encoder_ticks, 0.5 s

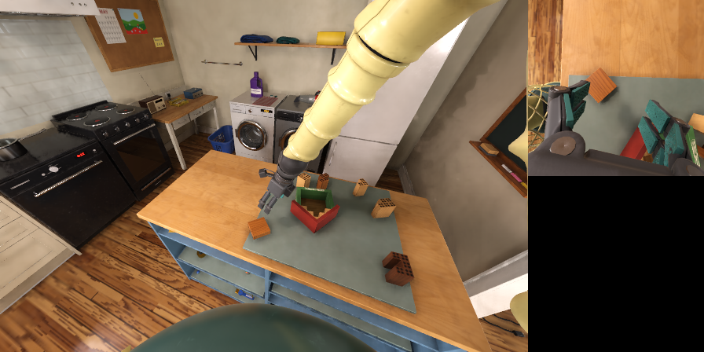R joints 148 -10 28 120 17 -15 123, 589 116 179, 10 28 -95, 94 -35 -1, 89. Torso joints 701. Base. Camera 132 23 699, 74 20 -65, 26 -97 0
3731,1940,2370,3411,2237,1875,3451,89,701,0,0,2048

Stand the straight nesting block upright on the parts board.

3713,1944,2400,3388,2042,1823,3580,103,701,0,0,2048
